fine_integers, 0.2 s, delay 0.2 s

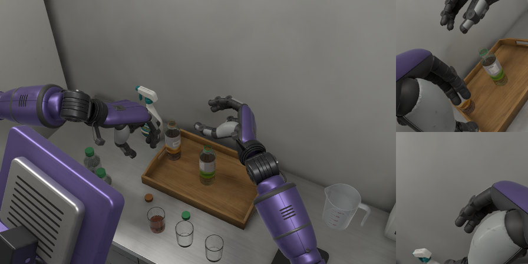R 864 -27 346, 8 95 -31, 99 -5 12, 80, tips 26 28 217, 41 135 219, 11 135 219, -18 70 116, -38 68 105. L 692 155 249, 10 -9 -99, -91 40 -13, 54, tips 26 -42 217, 41 -121 220, 11 -122 219, -17 -71 116, -38 -68 104. Camera -193 -586 1491, 61 34 -72, 49 -87 0
86365,-2654,34578,-14440,-14969,-11711,8043,2626,2848,21725,4148,13502,21923,1061,13521,21872,-1775,7037,11572,-3759,6839,10452,69237,15546,24936,-16944,25970,-2075,5394,2604,-4156,21742,4106,-12131,21988,1062,-12210,21909,-1725,-7053,11554,-3757,-6845,10420

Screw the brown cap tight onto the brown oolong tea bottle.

87269,1178,31481,-13881,-16117,-10449,8090,2632,2813,21729,4145,13529,21907,1059,13538,21878,-1789,7041,11581,-3713,6839,10460,68010,14268,20670,-13505,28225,-141,5414,2577,-4150,21779,4104,-12151,21992,1060,-12230,21916,-1731,-7049,11531,-3713,-6851,10429
